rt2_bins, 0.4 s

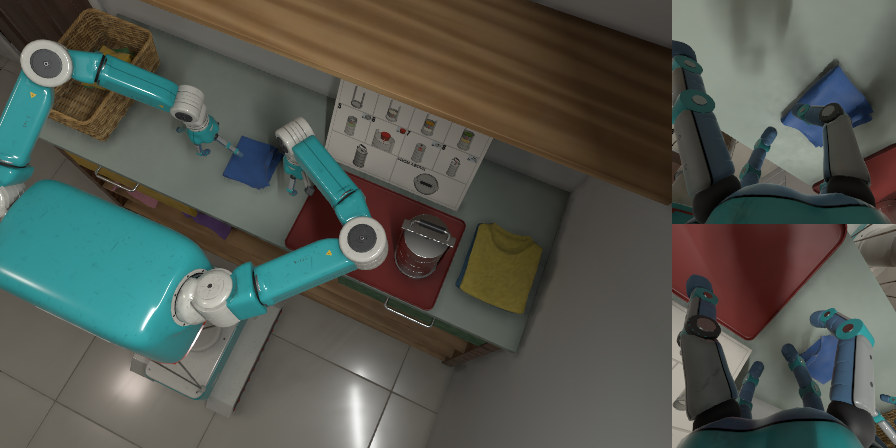R 434 -271 144, 1 0 -100, 7 100 0, 80, tips 0 -88 115, 44 0 123, 0 5 122, -45 0 123. L 441 16 102, 6 1 -100, 100 0 6, 28, tips 0 21 123, 96 0 109, 0 -21 123, -95 0 110. Base. Camera -44 -583 1330, 31 14 -94, 40 -92 0

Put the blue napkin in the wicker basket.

0 118 103 144 128 128 118 95 128 128 129 128 128 128 128 128 128 128 128 128 131 94 109 128 130 128 199 128 128 128 128 128 128 128 128 128 128 128 128 128 128 128
